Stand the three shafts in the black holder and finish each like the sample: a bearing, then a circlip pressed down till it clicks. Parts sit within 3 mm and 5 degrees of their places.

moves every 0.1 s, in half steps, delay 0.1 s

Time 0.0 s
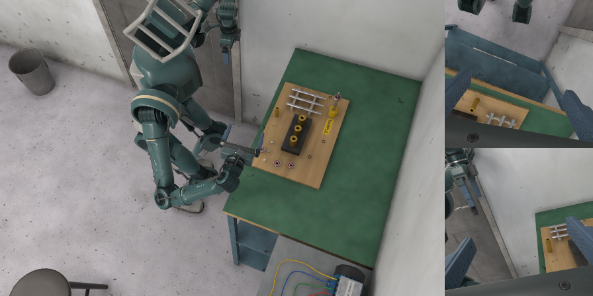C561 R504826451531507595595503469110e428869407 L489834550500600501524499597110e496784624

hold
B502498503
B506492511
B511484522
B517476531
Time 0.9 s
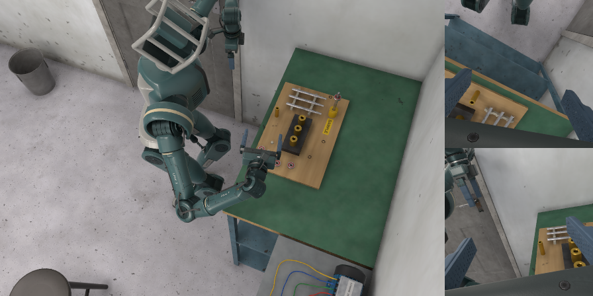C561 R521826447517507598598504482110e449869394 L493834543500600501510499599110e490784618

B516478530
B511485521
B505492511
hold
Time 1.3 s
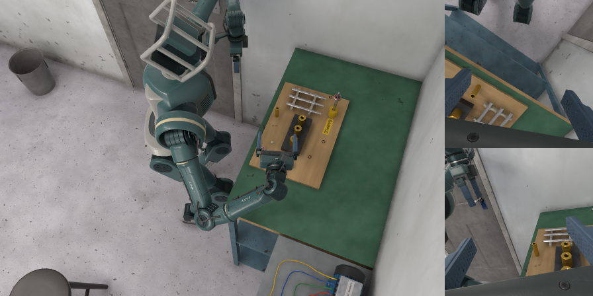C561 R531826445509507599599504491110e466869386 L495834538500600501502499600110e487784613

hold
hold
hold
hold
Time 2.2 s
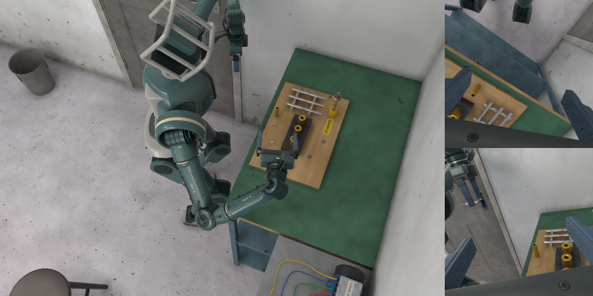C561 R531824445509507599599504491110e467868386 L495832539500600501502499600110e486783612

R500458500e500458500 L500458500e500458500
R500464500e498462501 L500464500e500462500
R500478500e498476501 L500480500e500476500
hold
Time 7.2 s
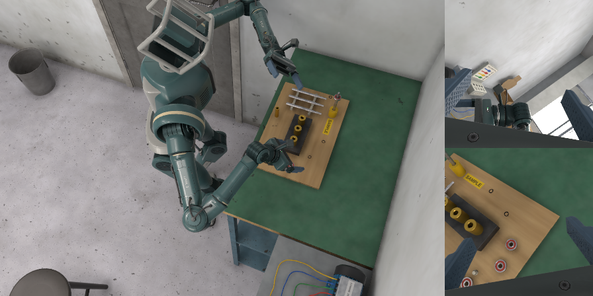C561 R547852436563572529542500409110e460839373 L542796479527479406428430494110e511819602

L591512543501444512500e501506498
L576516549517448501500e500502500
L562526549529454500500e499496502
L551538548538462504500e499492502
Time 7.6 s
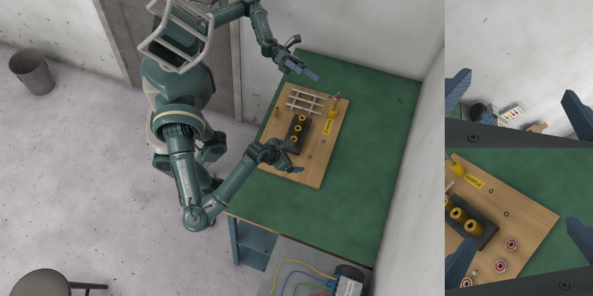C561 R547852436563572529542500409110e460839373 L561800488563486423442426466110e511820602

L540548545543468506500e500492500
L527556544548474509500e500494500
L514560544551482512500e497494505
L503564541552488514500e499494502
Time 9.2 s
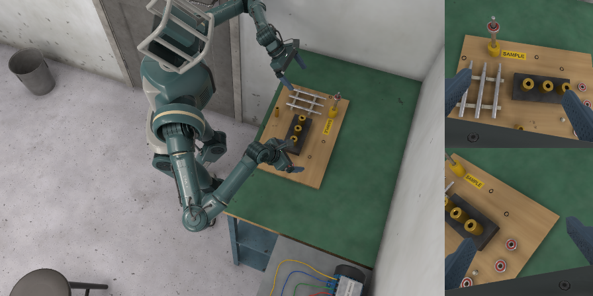C561 R547852436563572529542500409110e459839373 L555837514557575466450498413110e510817604

hold
hold
hold
L509518502505498509460
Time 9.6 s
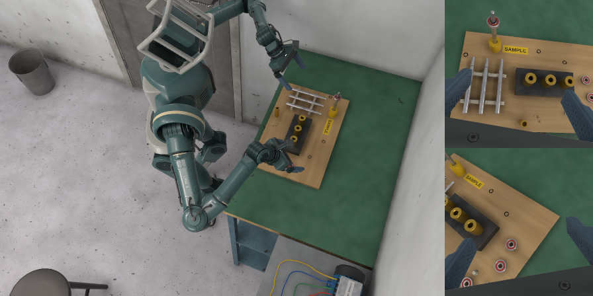C561 R547852436563572529542500409110e460839373 L554838515555576467448500414110e510817604

L517538501509496518460
L525560501513496530460
L532574501517494537460
L534584503520492540460
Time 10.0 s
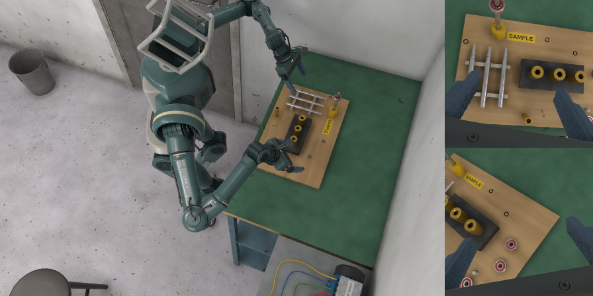C561 R547852436563572529542500409110e460839373 L558848515543587474451499413085e513818600

L534584503522492540460
L534582503522494540460
L534580501520492540500
L532576501519492538500
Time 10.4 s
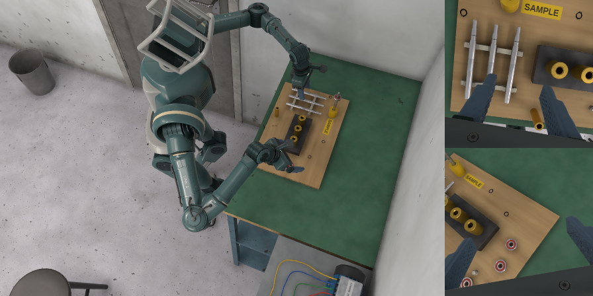C561 R547852436563572529542500409110e460839373 L566866516515598491456498410049e519821587

L530568502518494534500
L521552502513494525500
L515534502509496516500
L509516502504498507500
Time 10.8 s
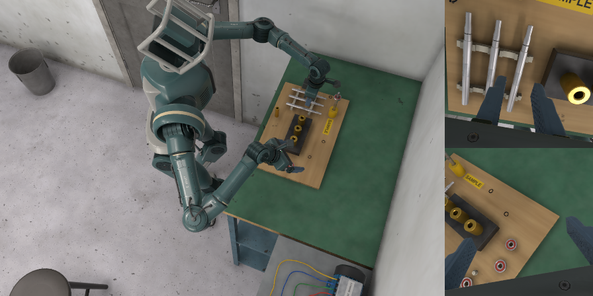C561 R547852436563572529542500409110e460839373 L571879516492600503460499408032e523825569

hold
L501498502
hold
L498502501
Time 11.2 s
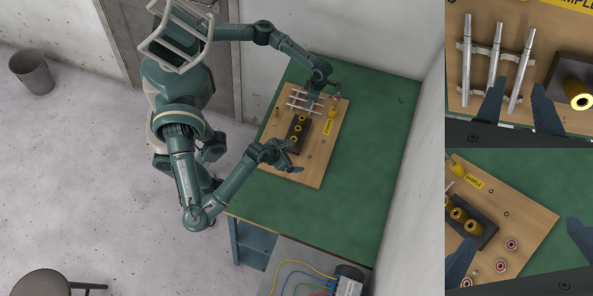C561 R547852436563572529542500409110e460839373 L572880516490599504461499408032e523825566

L488520503
L479542506
L475556507
L476560505
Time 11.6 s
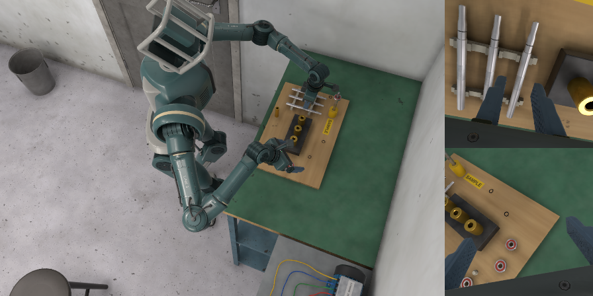C561 R547852436563572529542500409110e460839373 L569886517490599504461499408032e522828568

L486550502
L496534499e498508499
L500516500
L502504499
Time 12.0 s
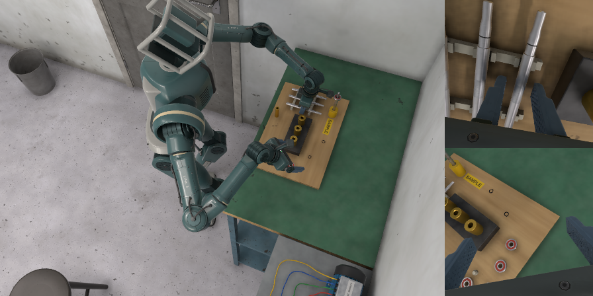C561 R547852436563572529542500409110e459839373 L566896517490599504461500408032e521833570

hold
L500500500
L500500500500500500468
hold
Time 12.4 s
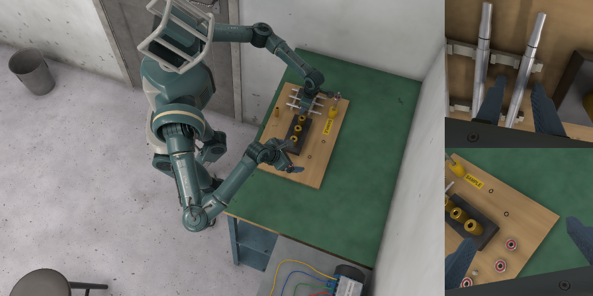C561 R547852436563572529542500409110e459839373 L566896517490599504461499408031e521833570

hold
hold
hold
hold
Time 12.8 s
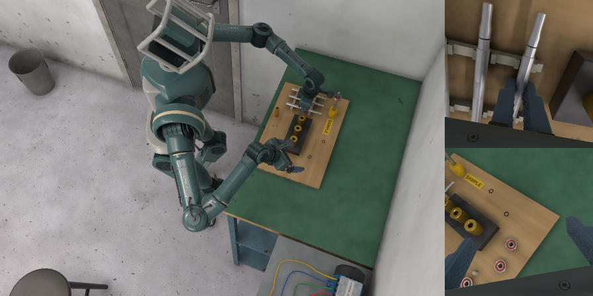C561 R547852436563572529542500409110e459839373 L566896517490599504461499408011e521833570

L500496500
L500478500
L499454498499500498500
L493436490495502489500
L485430477488502479500
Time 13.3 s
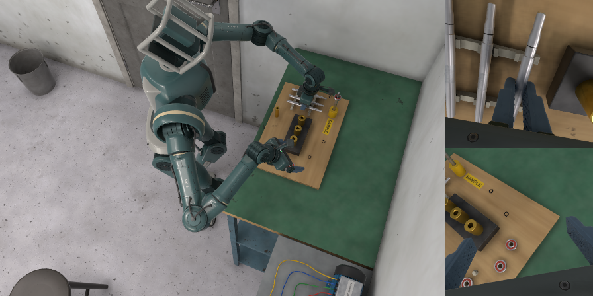C561 R547852436563572529542500409110e459839373 L566889517492600503461500408011e521831571

L483436469482502468500
L479450464479504462500
L478458458478506460500
L476458459478506458500
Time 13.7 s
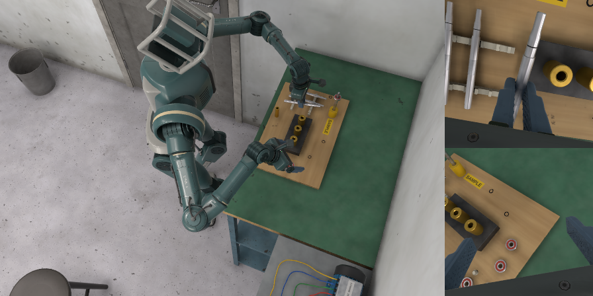C561 R547852436563572529542500409110e459839373 L562877510517598489458497409011e520827581

L476458459476506459500
L476458459476506461500
L476462459478506460500
L474466460478504458500
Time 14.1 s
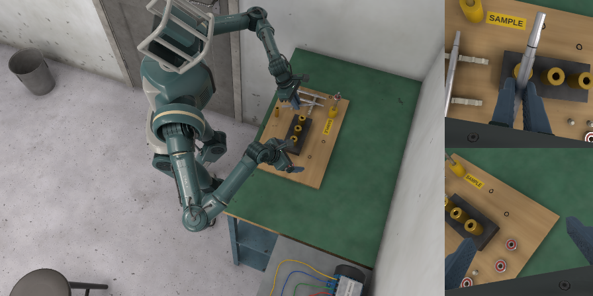C561 R547852436563572529542500409110e459839373 L557868501544585472453496412011e517828588

L474476460476504459500
L475482461478506460500
L475486461478506460500
L472488460478506458500
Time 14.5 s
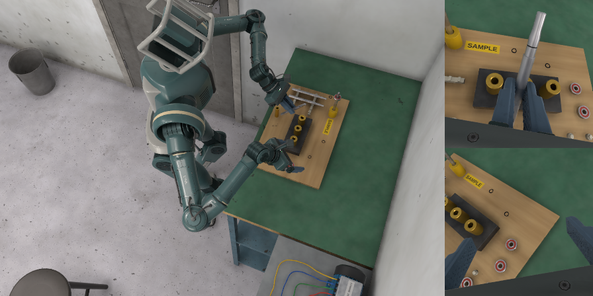C561 R547852436563572529542500409110e459839373 L551863492565563458448496414011e515834590

L471488463477504457500
L471488463478504458500
L471488463478506460500
L474488466479506462500
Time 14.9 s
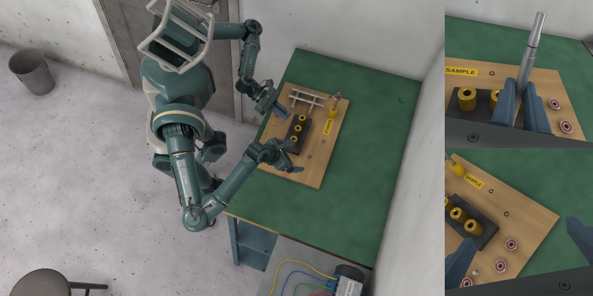C561 R547852436563572529542500409110e459839373 L544860484578533447444498417011e511845588

L478490475484504471500
L485492483490502480500
L494496493495500489500
hold
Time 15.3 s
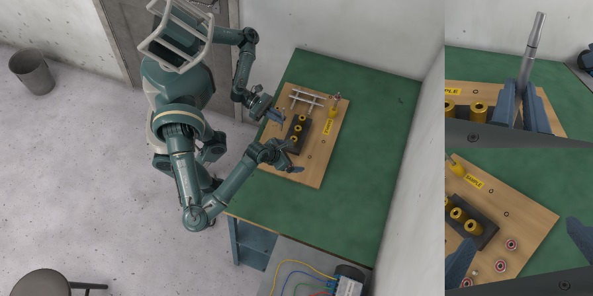C561 R547852436563572529542500409110e459839373 L540859479581512443442500418011e508854585

hold
L500498500
L503498497
L516498489
L529500479
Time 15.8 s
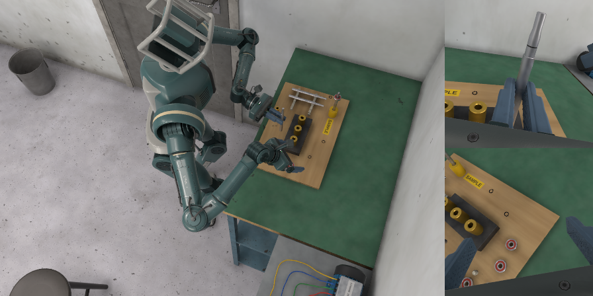C561 R547852436563572529542500409110e459839373 L540859479581511443442500418011e507854585

L538500473
L540500472
L537500475
R500500500 L531502479
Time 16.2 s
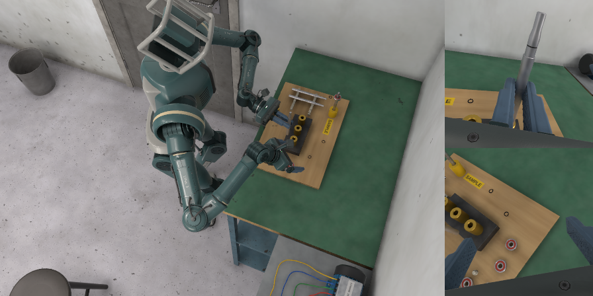C561 R547852436563572529542500409110e459839373 L548859474581511443442500418011e510853580

L521506486
L510512493
L503514497
L500512500
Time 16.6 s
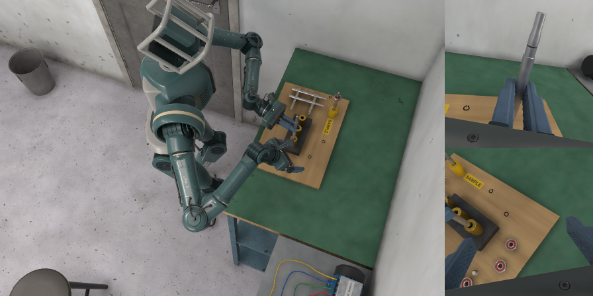C561 R547852436563572529542500409110e459839373 L553860470581511443442500418011e511853577

L500508500
hold
hold
hold
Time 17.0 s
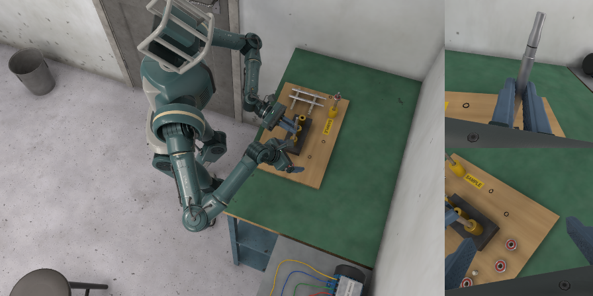C561 R547852436563572529542500409110e459839373 L553862470581511443442500418011e510854577

L500512500
L500526500
L498532501
L498532501
